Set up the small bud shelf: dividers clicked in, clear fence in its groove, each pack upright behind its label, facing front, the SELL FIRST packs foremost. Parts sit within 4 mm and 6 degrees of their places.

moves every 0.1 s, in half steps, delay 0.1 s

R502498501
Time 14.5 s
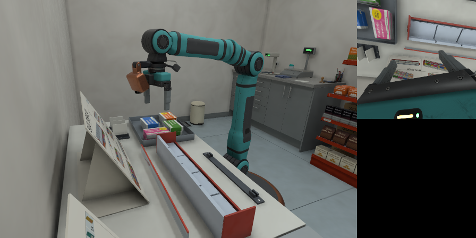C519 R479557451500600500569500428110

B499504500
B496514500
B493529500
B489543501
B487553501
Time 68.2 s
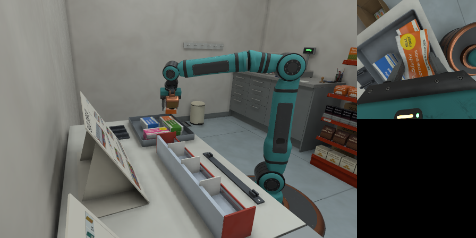C519 R490587542498597525600500508062

R531466441481544500500
R531468441480544502500
R530472443479542504500
R531474441481542505500
R529478440480542506500
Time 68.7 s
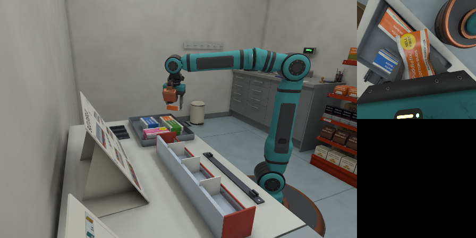C519 R496580529502599511596501473062

R528480442480542506500
R527482444480542509500
R526484445479542511500
R524486444480542514500
R524490444480542514500
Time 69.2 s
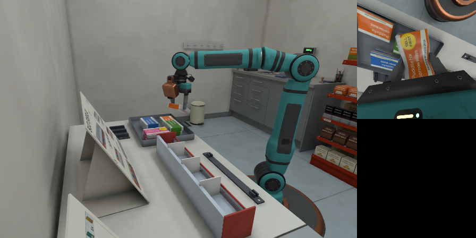C519 R502577516497600496582500443062

R521490445481540516500
R523492446481540519500
R521494450483538520500
R521496450482538522500
R518498450484538523500
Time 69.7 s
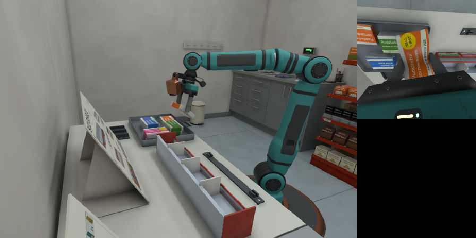C519 R506576504481597486560500420062

R519500453486538524500
R518500455487538525500
R518502455488538528500
R518502455490538529500
R519504457491536530500
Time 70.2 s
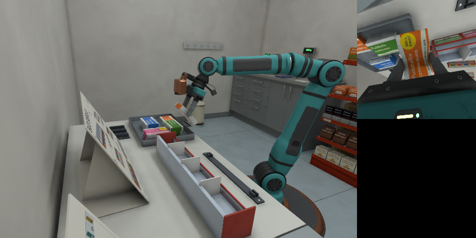C519 R510576493458590485534500406062

R518506459491536530500
R517510461493536531500
R518512462496536530500
R517512464499534529500
R518512466500532528500
